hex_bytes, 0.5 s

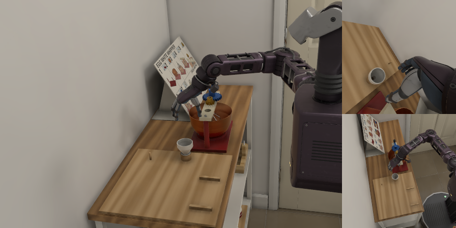R 4 635 1245, 1 100 8, -100 1 -8, 70, tips 12 -2 105, 18 81 105, 3 80 105, -11 80 102, -23 81 89. Base. Camera 806, -4 45 89, 100 9 0

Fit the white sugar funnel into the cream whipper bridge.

9708EAA6B7E88BC7B1221800800800800800800800800800800800800800800800800800800
